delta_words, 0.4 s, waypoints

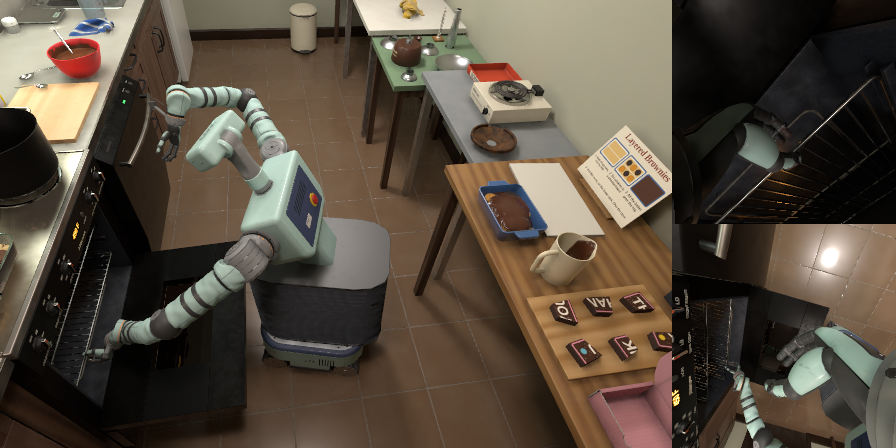R -570 937 1126, -38 34 -86, 14 94 31, 32, tips 13 17 104, 18 61 105, 3 62 106. L -814 1425 600, -98 14 -15, -14 -99 -2, 24, tips 13 -22 104, 18 -59 105, 3 -59 105. Base. Camera 1858, 3 75 66, 100 -4 0

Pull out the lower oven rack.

R right 0 open 1t499500500i500501500m500501499 L left 25 down 5 near 4 tipaway 0 open 3t499503500i500500501m500501500 B500500500
